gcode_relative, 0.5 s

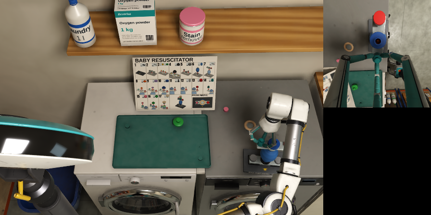R 492 -612 221, 0 0 -100, -86 51 0, 24, tips 0 -18 199, 16 9 199, -17 9 200. Base. Camera -195 -260 1564, 54 5 -84, 4 -100 -4

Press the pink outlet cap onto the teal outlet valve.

G91 G1 X0.0 Y0.0 Z0.0 A0.0 B0.0 C0.0 S41.1
M100 (thumb) 0.0 -10.9 1.9
M100 (index) 11.2 6.4 1.5
M100 (middle) -10.1 6.5 1.5
